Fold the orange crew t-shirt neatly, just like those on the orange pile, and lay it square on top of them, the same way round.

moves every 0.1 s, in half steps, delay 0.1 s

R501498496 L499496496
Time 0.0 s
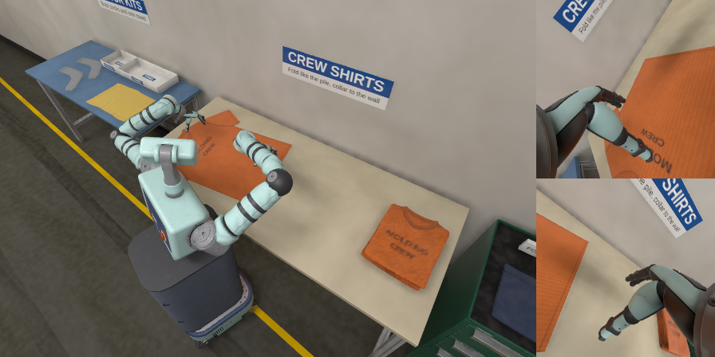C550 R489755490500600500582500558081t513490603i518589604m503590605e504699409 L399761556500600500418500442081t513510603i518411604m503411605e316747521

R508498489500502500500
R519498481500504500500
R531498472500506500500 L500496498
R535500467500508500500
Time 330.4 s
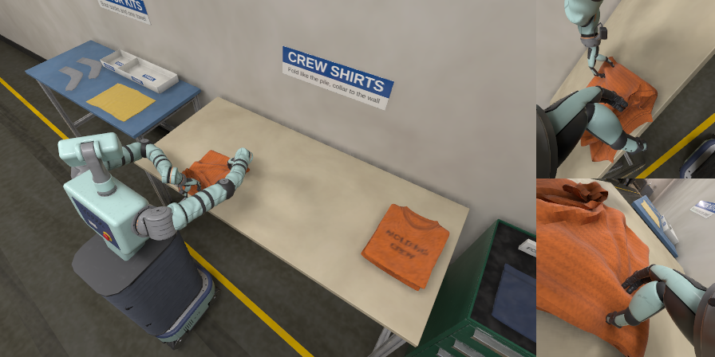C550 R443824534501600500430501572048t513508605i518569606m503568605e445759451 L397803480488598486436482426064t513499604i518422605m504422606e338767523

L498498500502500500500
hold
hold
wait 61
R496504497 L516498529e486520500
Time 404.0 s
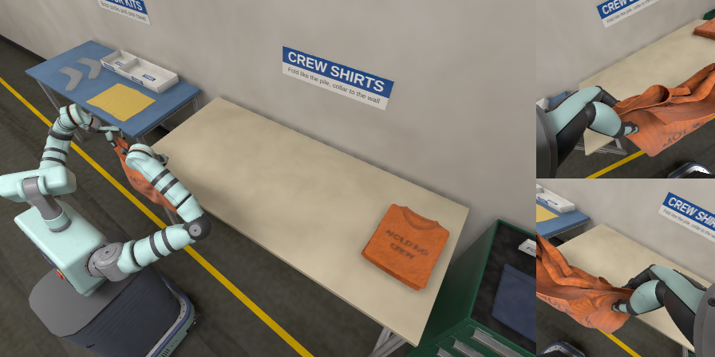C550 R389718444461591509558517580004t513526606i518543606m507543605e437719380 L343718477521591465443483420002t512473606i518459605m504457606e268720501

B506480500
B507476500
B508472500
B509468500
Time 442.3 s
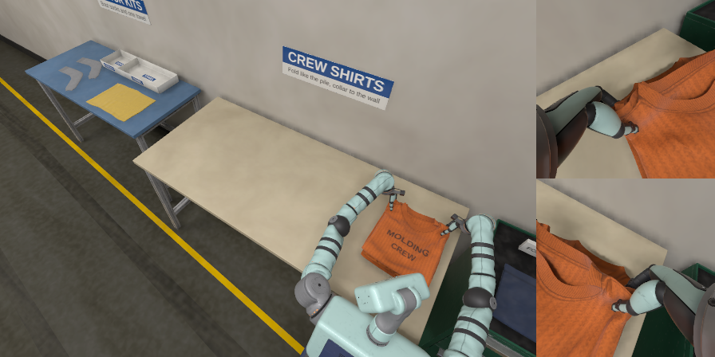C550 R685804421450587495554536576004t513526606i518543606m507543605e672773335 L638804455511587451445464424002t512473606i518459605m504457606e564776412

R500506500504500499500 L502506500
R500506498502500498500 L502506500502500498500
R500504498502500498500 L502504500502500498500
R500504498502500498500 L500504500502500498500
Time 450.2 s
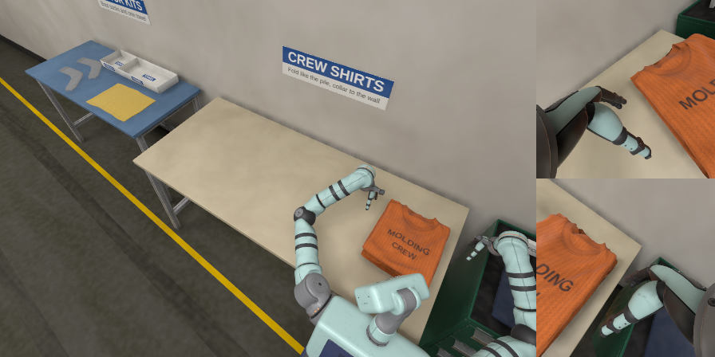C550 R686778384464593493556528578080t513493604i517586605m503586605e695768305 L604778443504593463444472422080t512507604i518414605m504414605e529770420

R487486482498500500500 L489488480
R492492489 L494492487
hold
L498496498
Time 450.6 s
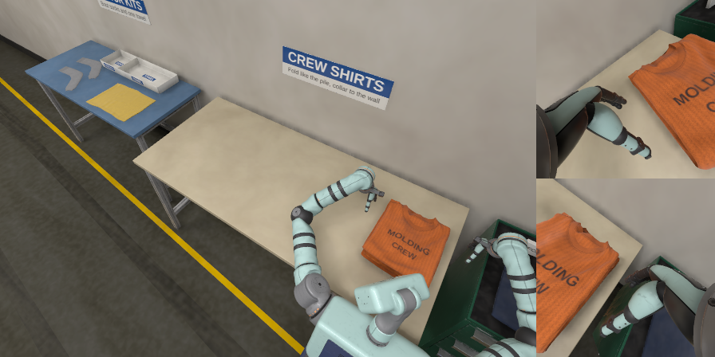C550 R684776382464593492556529577080t513493604i517586605m503586605e696766303 L603776440504593463444471422080t512507604i518414605m504414605e527768420

R498496498
hold
hold
R500496498 L500496498
R500496500 L500496500
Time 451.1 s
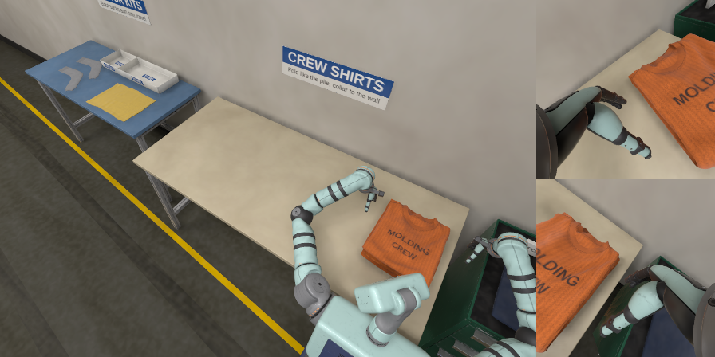C550 R684776382464593491556529577080t513493604i517586605m503586605e696766303 L602776440504593463444471422080t512507604i518414605m504414605e527767420

L500496500
hold
hold
hold
B493500500
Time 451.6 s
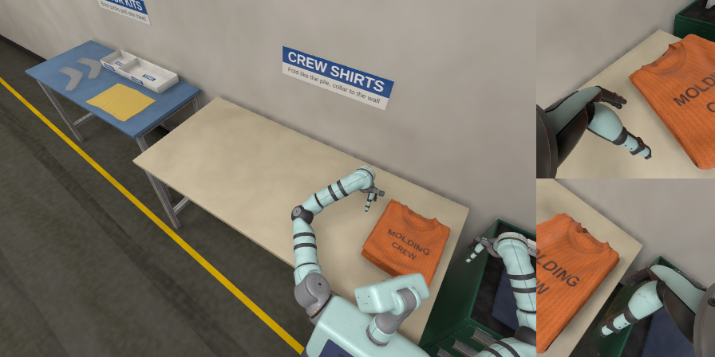C550 R684776382464593491556529577080t513493604i517586605m503586605e696766303 L603776440503593463444471422080t512507604i518414605m504414605e527767420

B482500500
L493492491500500500500 B470500500
B459500500
B450500500
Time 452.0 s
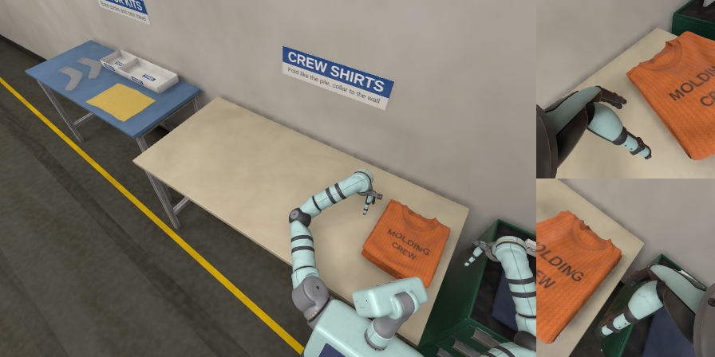C550 R680776377464593491556529577080t513493604i517586605m503586605e691766297 L599776435503593462444470422080t512507604i518414605m504414605e522767414

B443500501
B439500501
B438500500
B440500500
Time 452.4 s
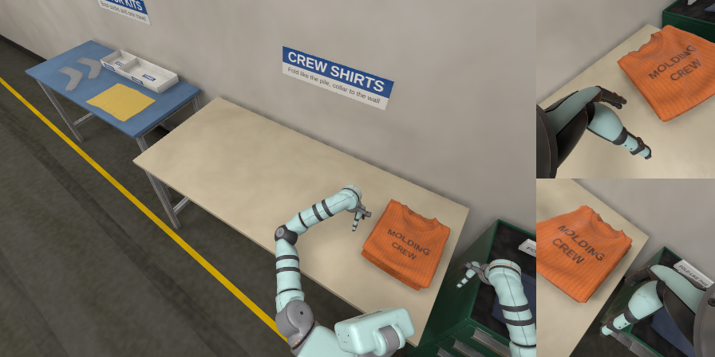C550 R665776356464593491556529578080t513493604i517586605m503586605e677766277 L583776414503593463444471422080t512507604i518414605m504414605e508767394

B444500500
B451500500
B460500500
B471500500
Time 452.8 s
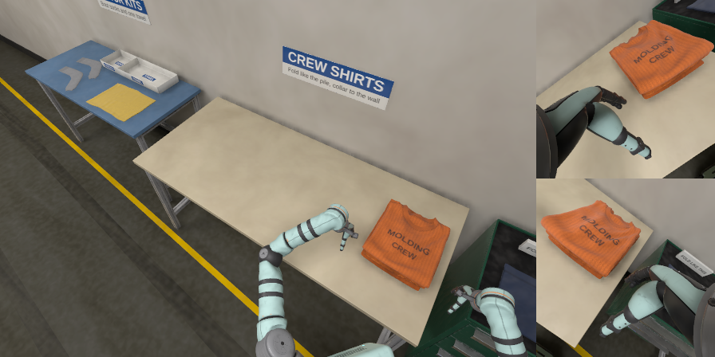C550 R650775335464593492556529578080t513493604i517586605m503586605e662766258 L568775394503593463444471422080t512507604i518414605m504414605e493767374

B483500500
hold
hold
hold
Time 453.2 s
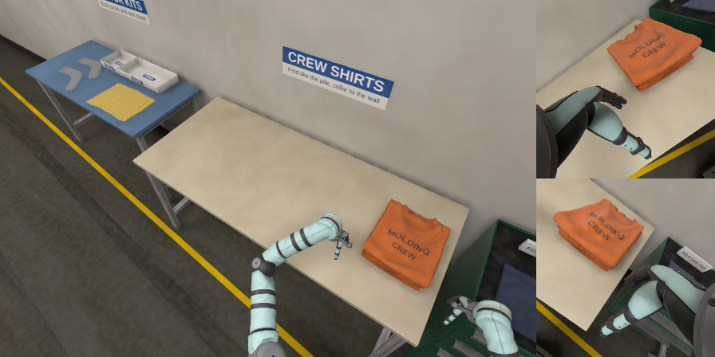C550 R645776329464593491556529578080t513493604i517586605m503586605e657766251 L564776387503593463444471422080t512507604i518414605m504414605e489768367

hold
hold
hold
hold
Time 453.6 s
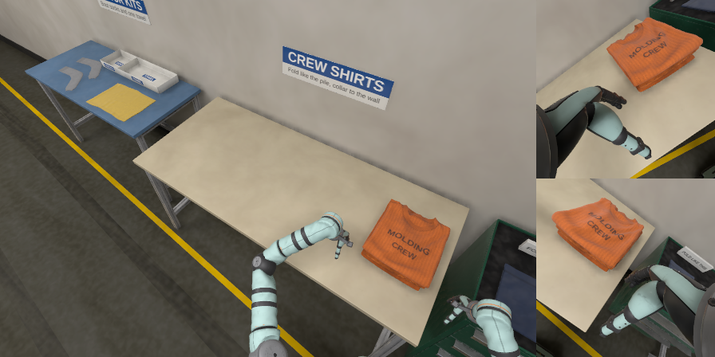C550 R645776329464593491556529578080t513493604i517586605m503586605e657766251 L564776388503593463444471422080t512507604i518414605m504414605e488767367

hold
hold
hold
hold
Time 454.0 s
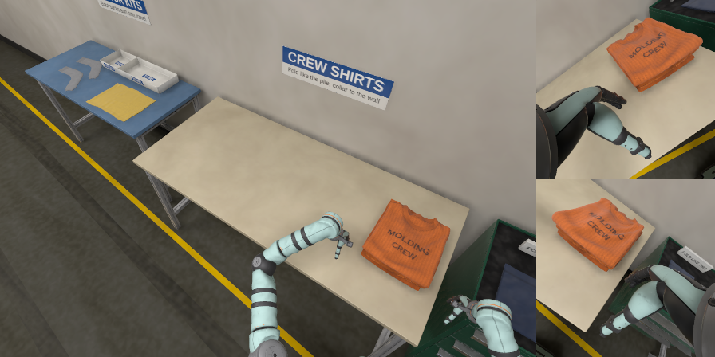C550 R645776329464593491556529578080t513493604i517586605m503586605e657766251 L564776388503593463444471422080t512507604i518414605m504414605e488767367

hold
hold
hold
hold
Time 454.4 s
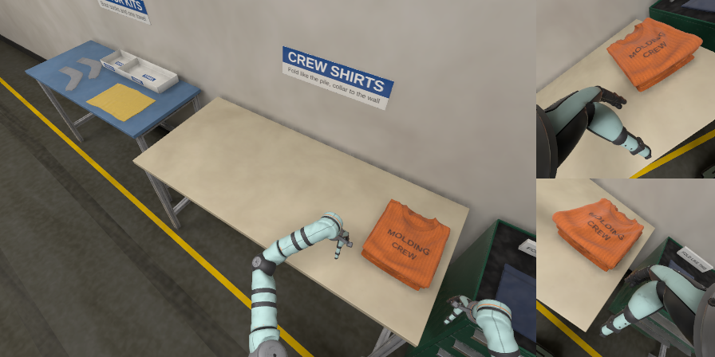C550 R645776329464593491556529578080t513493604i517586605m503586605e657766251 L564776388503593463444471422080t512507604i518414605m504414605e488767367

hold
hold
hold
L498496498
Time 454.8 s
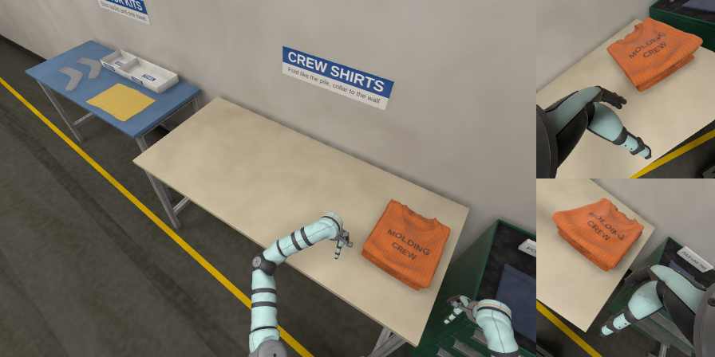C550 R645776329464593491556529578080t513493604i517586605m503586605e657766251 L564776388503593463444471422080t512507604i518414605m504414605e488767367

hold
hold
hold
hold
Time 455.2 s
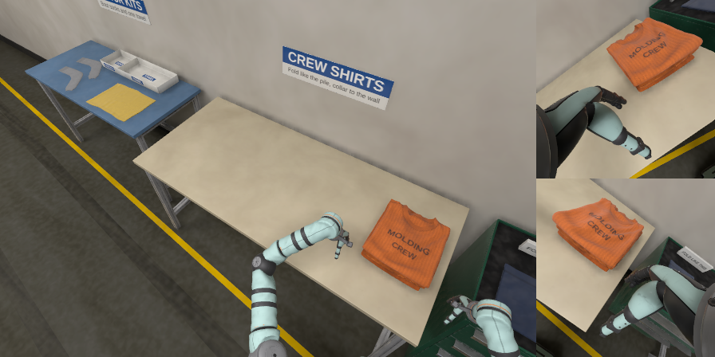C550 R645776329464593491556529578080t513493604i517586605m503586605e657766251 L564776388503593463444471422080t512507604i518414605m504414605e488767367

done
